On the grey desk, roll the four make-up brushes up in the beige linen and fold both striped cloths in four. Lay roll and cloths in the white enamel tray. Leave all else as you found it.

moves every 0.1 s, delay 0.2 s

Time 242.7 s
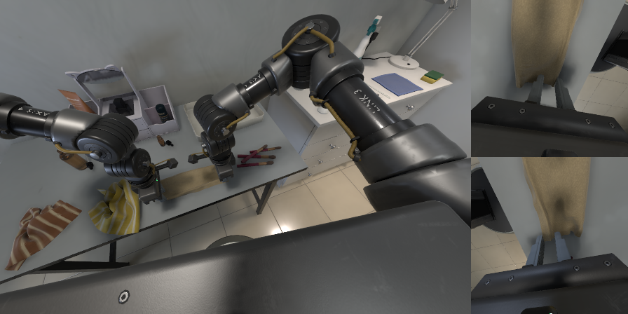C555 R483636319500600500464500593022e532537339 L430636299500600500536500407024e377538300 E489555

R500508500 L500508500
R500507500 L500506500
L500504500
hold
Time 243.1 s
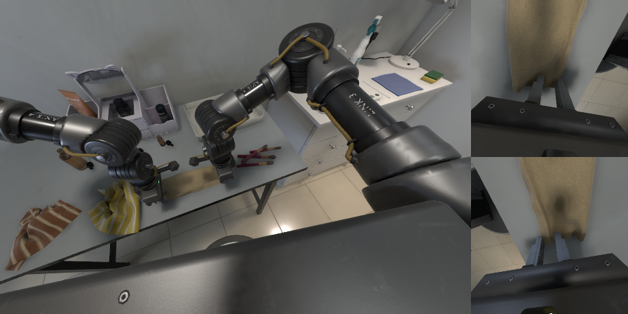C555 R483640318500600500464500593022e532540339 L430639300500600500536500407024e377542301 E489555

hold
R500501500500500500496 L500502500500500500496
hold
hold
hold
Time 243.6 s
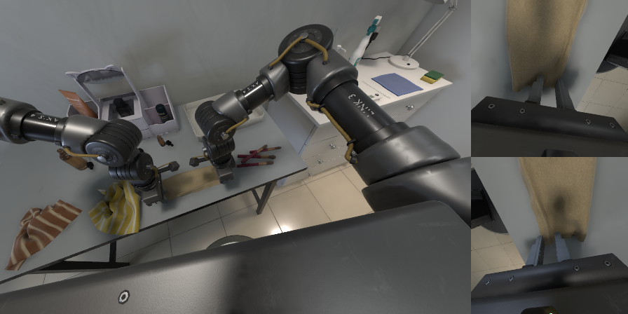C555 R483640319500600500464500593022e531540339 L430640300500600500536500407024e377542301 E489555

R500502500500500500497 L500502500499500500495
hold
R500501500500500500497
R500501500500500500492 L500502500500500500500
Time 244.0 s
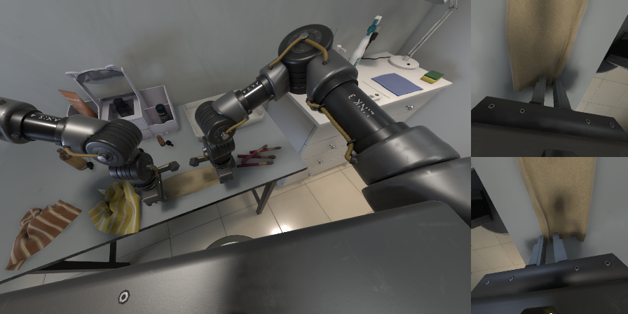C555 R483640319500600500464500593015e531541339 L430640300500600500536500407016e377542301 E489555

R500502500500500500497 L500502500500500500496
R500501500500500500506
hold
hold
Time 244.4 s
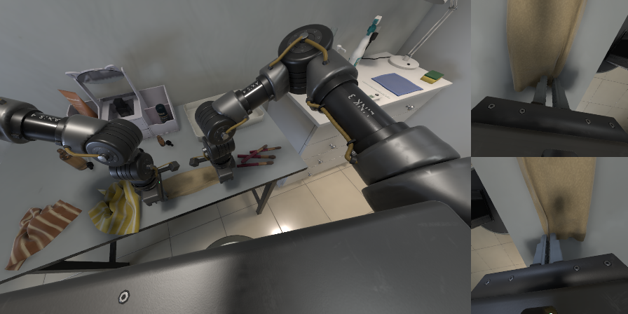C555 R483640319500600500464500593007e531540339 L430640300500600500536500407012e377542301 E489555

R500501500500500500497 L500502499500500500497
hold
hold
R500502500500500500503
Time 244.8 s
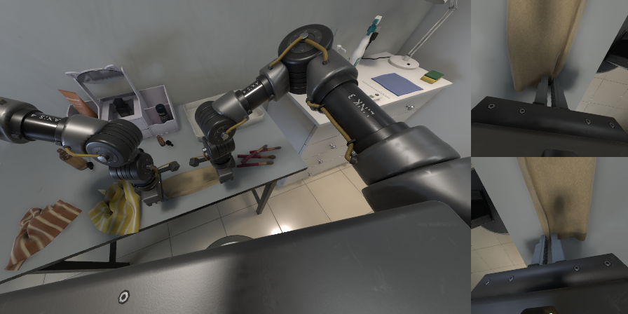C555 R483640318500600500464500593006e531540339 L430640300500600501536501407008e377542301 E489555

R500502500500500500497 L500502500499500500497
hold
R500501500500500500497
hold
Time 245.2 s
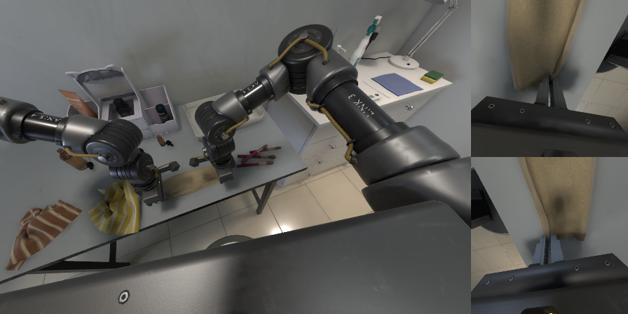C555 R483640319500600501464500593007e531541339 L430640300500600500537500407006e377542301 E489555

hold
L500502500500500500490
hold
hold
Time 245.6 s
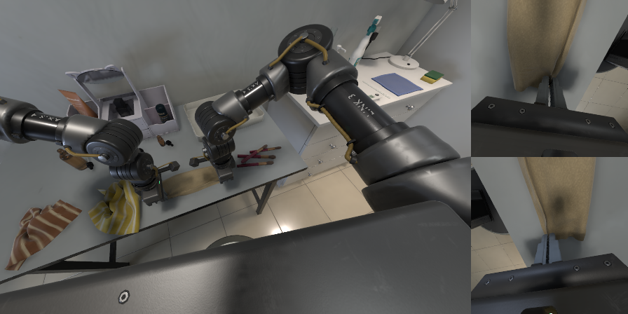C555 R483640318500600501464499593002e531540339 L430640300500600500537500407002e377542301 E489555

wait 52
R500495501 L500496500
R499488502 L499489501
R499482503e501483498 L499482502
R499479503 L499479502
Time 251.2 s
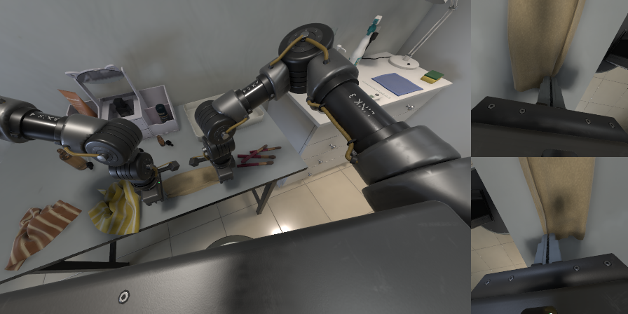C555 R483639318500600500464500593002e532540339 L430638300500600500536500407002e377542301 E489555

R499477503 L499477502e498477495
R498476503 L499476503e498475494
R498473505 L498472504
R498470505 L498470504
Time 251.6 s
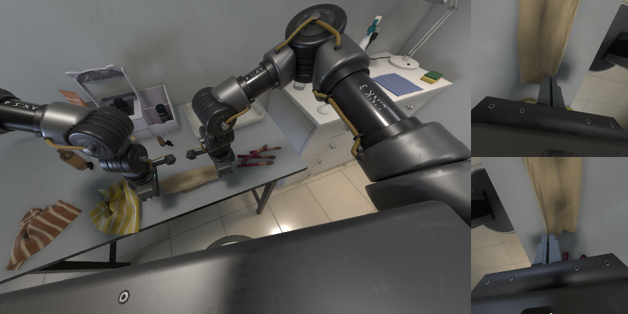C555 R482630320500600501464499593002e533533338 L430630301500600500537500407002e376535299 E489555

R497466506 L497466505
R497463507 L497463506
R497461508 L497461506
R497461507e506470491 L497461506
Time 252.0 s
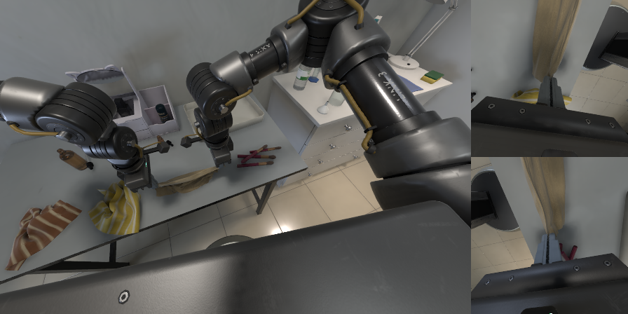C555 R481617322500600500464500593002e535524337 L429617302500600500536500407002e375524295 E489555

R497461506 L498461505
R498462504 L499462503
R500464502e506473488 L500465501e500474483
R500466501e505467484 L500466500e501473482
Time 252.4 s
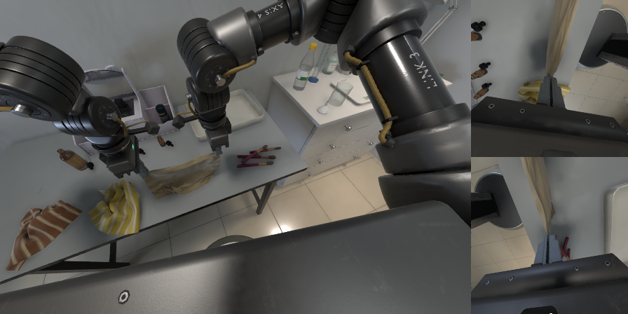C555 R480602325500600500464500593002e537513333 L428602305500600500536500407002e373512289 E489555

R501467500e505469483 L500467500e504469480
R500467499e505475485 L500467500e505470479
R500468499e505480487 L500468500e504475481
R500468500 L500468500e503481484
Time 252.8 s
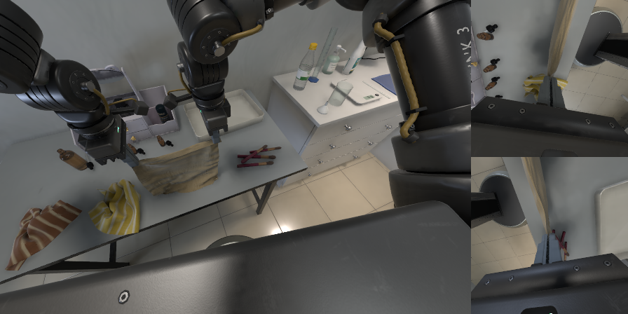C555 R480587325500600501464499593002e539501327 L427587305500600500536500407002e374501281 E489555

R500469501 L500469500e502483485
R500472500e503480485 L501472500
R500482500e502485488 L501481500
R500492499
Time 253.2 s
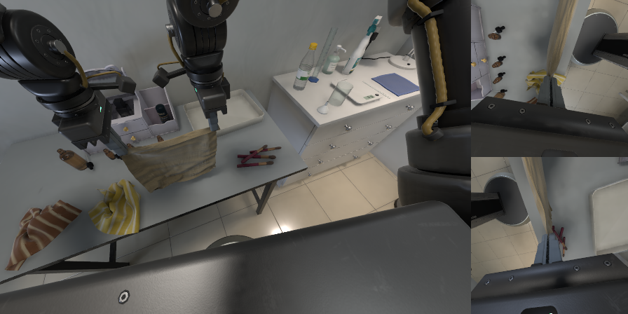C555 R480574325500600500464500593002e541493322 L427574305500600500536500407002e375492274 E489555

hold
R500501501
hold
hold
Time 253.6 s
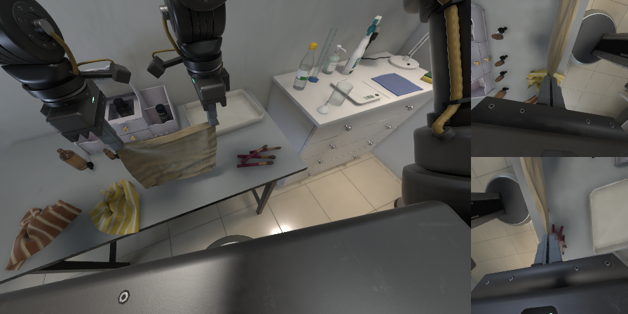C555 R480571325500600500464500593002e542488319 L428571305500600500536500407002e376489272 E489555

hold
hold
hold
hold
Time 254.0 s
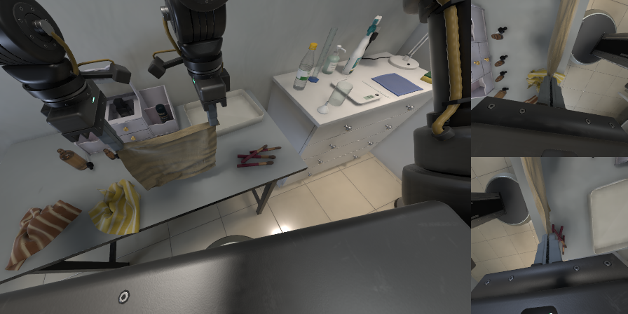C555 R480571325500600500464500593002e542489319 L428571305500600500536500407002e376490272 E489555

hold
hold
hold
hold
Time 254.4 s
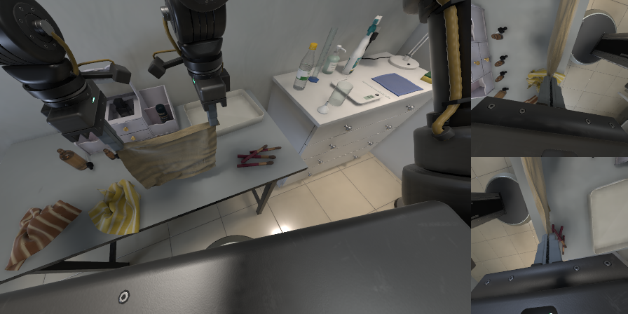C555 R480571325500600500464500593002e542489319 L428571305500600500536500407002e376490272 E489555

hold
hold
B495500500
B483500500
B468500500
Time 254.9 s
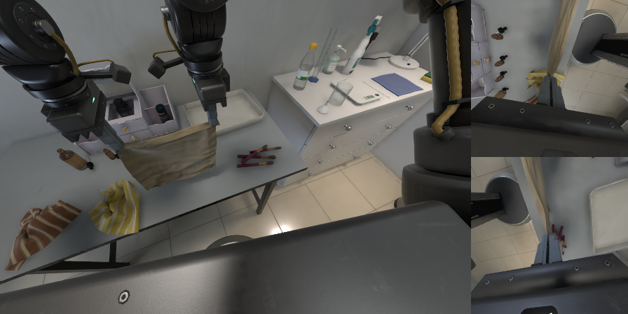C555 R480571325500600500464500593002e542489319 L428571305500600500536500407002e376490272 E489555

B458500500
B459500500
B471500500
hold
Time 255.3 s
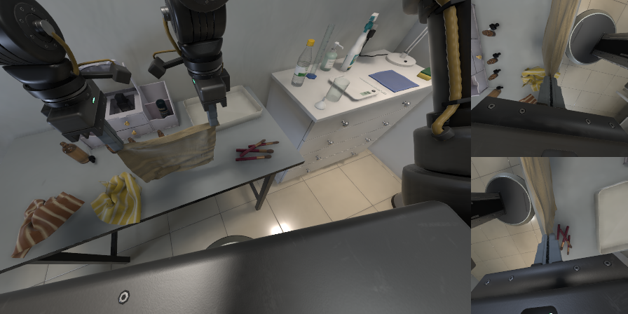C555 R480571325500600500464500593002e542489318 L428571305500600500536500407002e376490271 E489555

hold
hold
hold
hold
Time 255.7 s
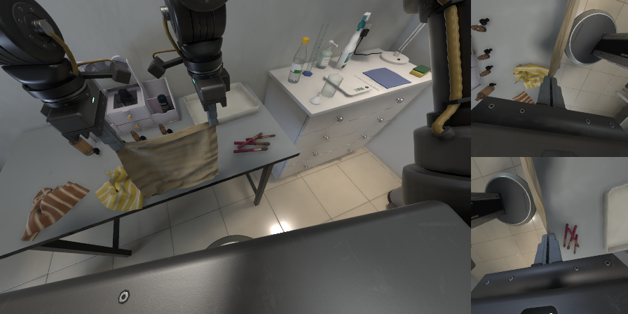C555 R480571325500600501464499593002e542489319 L428571305500600500536500407002e375490272 E489555

hold
hold
hold
hold
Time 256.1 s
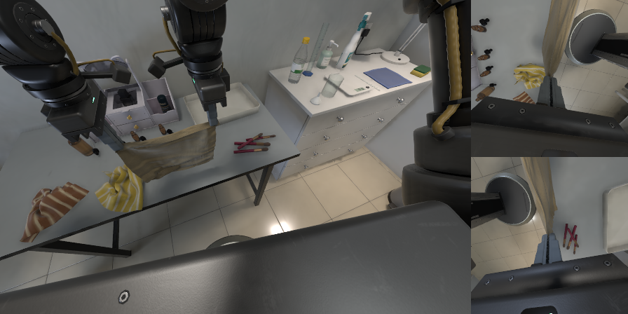C555 R480571325500600501464499593002e542489320 L428571305499600500536500407002e375490273 E489555

hold
hold
hold
hold
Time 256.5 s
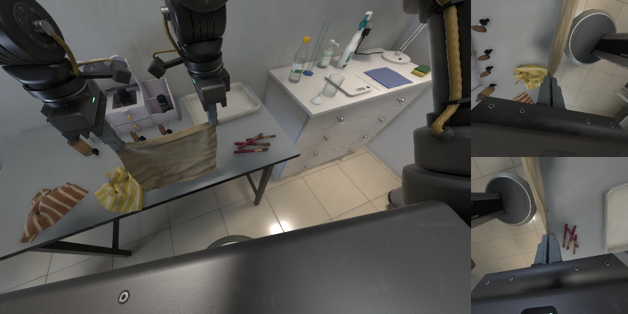C555 R480571325500600500464500593002e542489319 L428571305500600500536500407002e376490272 E489555

hold
hold
hold
hold
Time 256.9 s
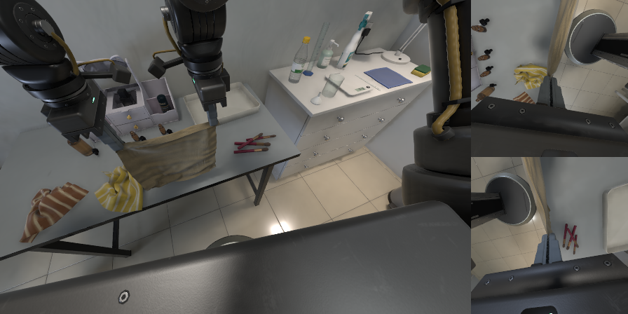C555 R480571325500600500464500593002e542489319 L428571305500600500536500407002e376490272 E489555

hold
hold
hold
hold
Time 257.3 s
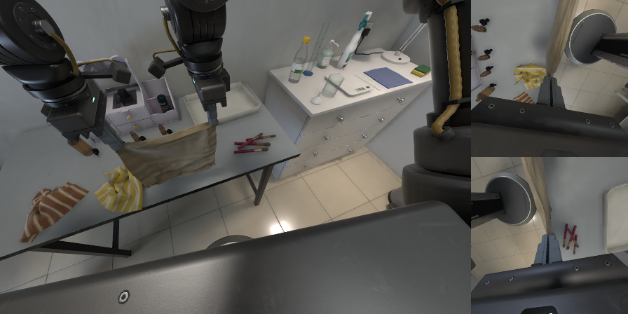C555 R480571325500600500464500593002e542489319 L428571305500600500536500407002e376490272 E489555

hold
hold
hold
hold
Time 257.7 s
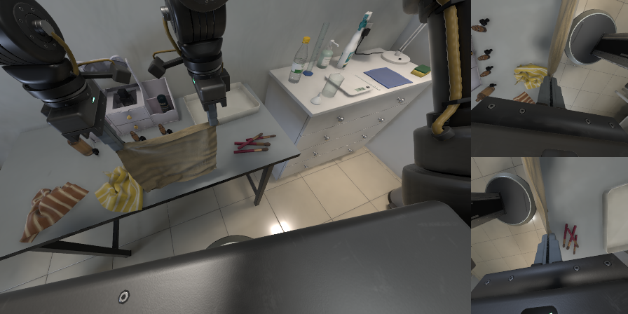C555 R480571325500600500464500593002e542489319 L428571305500600500536500407002e376490272 E489555

hold
hold
hold
hold
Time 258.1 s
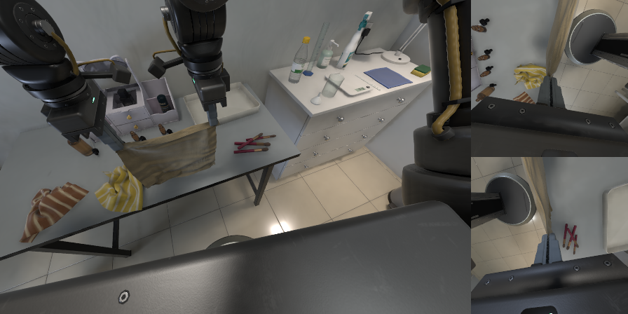C555 R480571325500600500464500593002e542489319 L428571305500600500536500407002e376490272 E489555

hold
hold
hold
R502500500 L501500500 B500500502
